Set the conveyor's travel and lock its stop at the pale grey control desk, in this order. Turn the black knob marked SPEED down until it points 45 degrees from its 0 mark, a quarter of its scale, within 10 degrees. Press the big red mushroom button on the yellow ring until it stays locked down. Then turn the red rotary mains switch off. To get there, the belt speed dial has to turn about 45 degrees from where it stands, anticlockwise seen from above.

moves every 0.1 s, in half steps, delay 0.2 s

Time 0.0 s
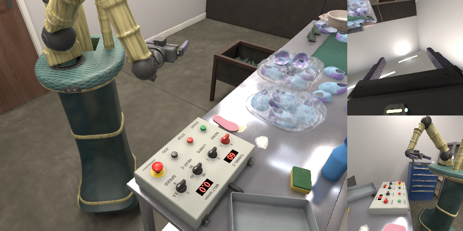C540 R492597471532507595405501532110e439524430

hold
R500502496487506505500
R502506488468512511500
R501512476462514512500
R501520461468514511500
R503532440468514511500
R506542426462514513500
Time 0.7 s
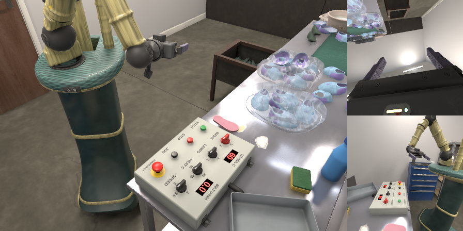C540 R492600466539531587408502540110e433516437

R506550415457516516500
R506558404450520516496
R505566398447520518500
R505568398448520520485e517500519
R506570400447522518500e526506520
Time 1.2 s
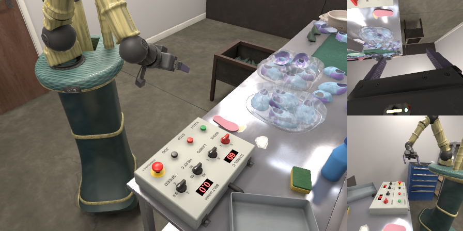C540 R494614443544568559415509552106e431513440

R506572400447522518485
R503574403447522518500
R504576405447522518485
R506578409446520520500
R507578413446520520489
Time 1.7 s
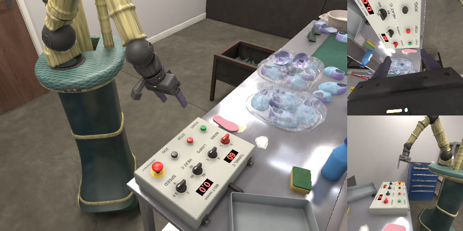C540 R495634416538592511424524560064e441517443

R508582414450520516500
R506586415458518513500
R508590419468512511500
R511592426482506508500
R510584440491504504500
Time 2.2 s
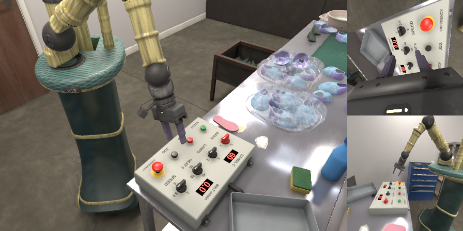C540 R497656392522592468429538559053e459535443

R509572453
R507554471
R507534486
R504518494
hold
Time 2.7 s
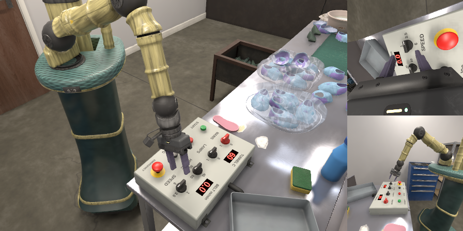C540 R500673381520591463430539559053e465551432

hold
R498502501500500500496
R499506498
R498510494500500500493
R497520488
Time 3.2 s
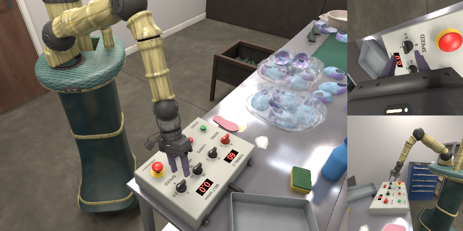C540 R500674380520591463429539559049e465553431

R496530486500500500492
R498534486
R502532488500500500496
R505524491
R506518493500500500493
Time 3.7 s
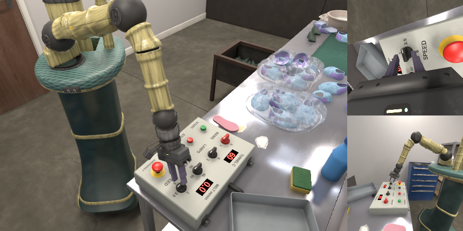C540 R499682376520591463430539559030e464559425

R506510498499500498500
R505504502499500498477
R503504503
R501506502
hold
